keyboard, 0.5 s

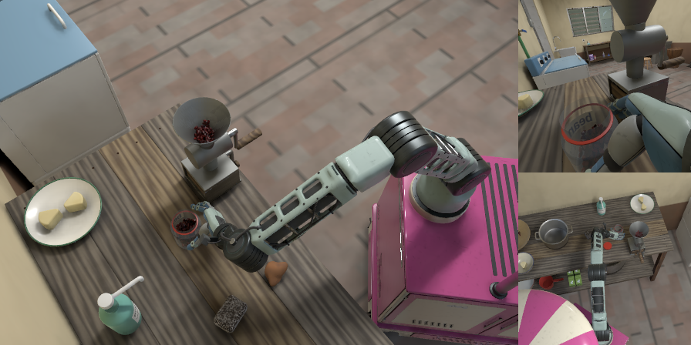R -183 1105 481, -75 66 2, 3 0 100, 81, tips 14 -18 99, 17 96 101, 3 97 102, -11 97 98, -24 94 81. Camera 1168, -1 86 50, 100 1 0

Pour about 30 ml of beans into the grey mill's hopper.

> d56 r48 s1 index 1 -1 1
